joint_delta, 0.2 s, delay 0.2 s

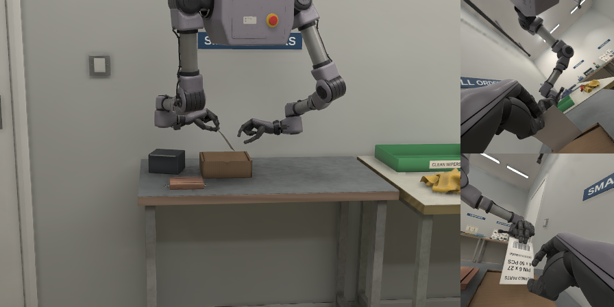R joints -22 19 92 111 -61 -85, 282 -136 148, 12 75 -64, 60 46 65, 12, tips 15 28 124, 22 66 125, 5 44 74, -11 40 66, -27 38 60. L joints -1 -5 86 82 -102 -97, 302 -18 197, -16 -76 -63, 15 61 -78, 0, tips 15 -40 123, 21 -51 125, 5 -51 125, -12 -43 55, -28 -40 51. Torso joints 753. Base. Camera -2048 1063 671, 88 -43 -22, -44 -90 1

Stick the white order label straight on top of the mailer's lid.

R500499500500500500500t500500500i500500500m500500500r500500500l500500500 L500501501501500500500t501491496i499507497m500505498r500500500l500501501 B500500438
